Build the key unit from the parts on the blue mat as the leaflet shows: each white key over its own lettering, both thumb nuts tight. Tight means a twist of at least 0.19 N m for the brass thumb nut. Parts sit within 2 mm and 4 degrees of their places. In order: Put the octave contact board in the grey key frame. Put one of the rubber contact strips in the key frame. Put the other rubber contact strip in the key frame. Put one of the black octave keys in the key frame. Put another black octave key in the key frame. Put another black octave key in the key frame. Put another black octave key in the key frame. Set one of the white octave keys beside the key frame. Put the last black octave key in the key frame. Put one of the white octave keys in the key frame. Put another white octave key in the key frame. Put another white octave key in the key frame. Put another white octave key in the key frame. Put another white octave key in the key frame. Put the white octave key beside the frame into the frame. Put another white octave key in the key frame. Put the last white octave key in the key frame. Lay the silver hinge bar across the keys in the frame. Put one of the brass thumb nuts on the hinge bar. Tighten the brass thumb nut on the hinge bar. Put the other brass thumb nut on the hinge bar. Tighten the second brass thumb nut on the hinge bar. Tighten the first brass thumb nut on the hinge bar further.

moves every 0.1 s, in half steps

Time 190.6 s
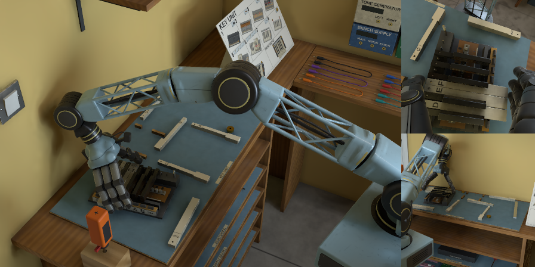C542 R447787521550585485483492402152t500398670i530600672m500598673r470603671e523697517

Ri500502499m500504498
R500494500t500498499i500502499m500504499
R500484500i500502499m500502499
R502466501502502501500
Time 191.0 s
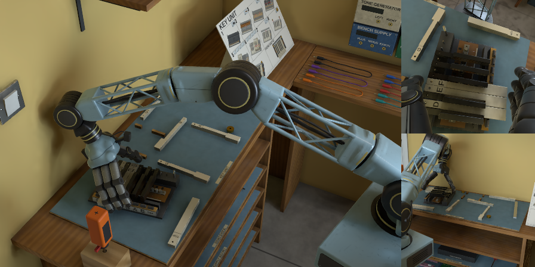C542 R447786521550585485483492402152t500395669i530602671m500602671r470603671e523697517

R503452505504504501500m500501499
R509446514509512502500
R516452522516520506500
R522466532522532511500
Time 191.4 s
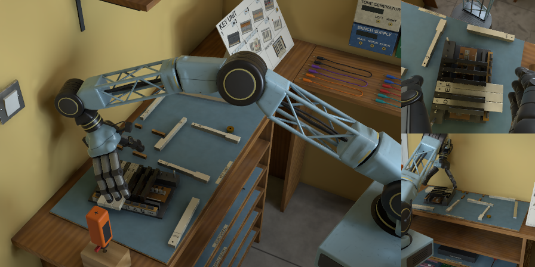C542 R448777523547587486476498403152t500395668i530602671m500603670r470603671e527688517

R529482543528542514500
R532494557532556518500
R536498571538568523500e568402492
R538496581539580528500e574398485
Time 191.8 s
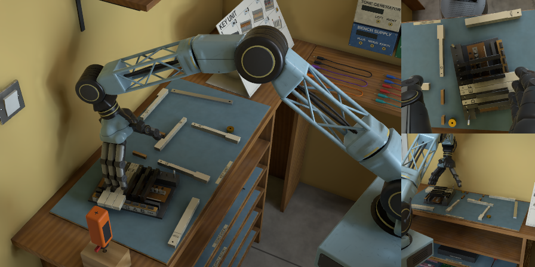C542 R454775535533594492442514420152t500395668i530602671m500603670r470603671e538671518

R539496587538586533500e577404482
R535498594534592537500
R531498598528594541500
R527496600521594542500
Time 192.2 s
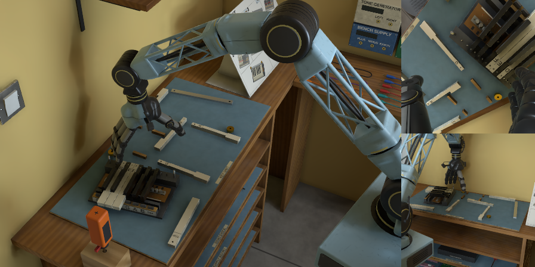C542 R461775553508600503404508474152t500395668i530602671m500603670r470603671e552654514

R523498605516594546500
R517500605509594548500
R513500607504594551500
R506502609497592553500
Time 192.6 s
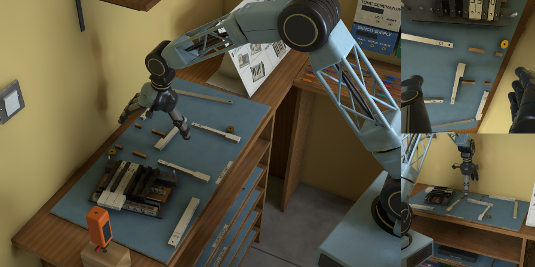C542 R464775574482597514410478539152t500395668i530602671m500603670r470603671e561647513

R504502612491588556500
R500502613487584558500
R494502614481580558500
R489502601478572555500
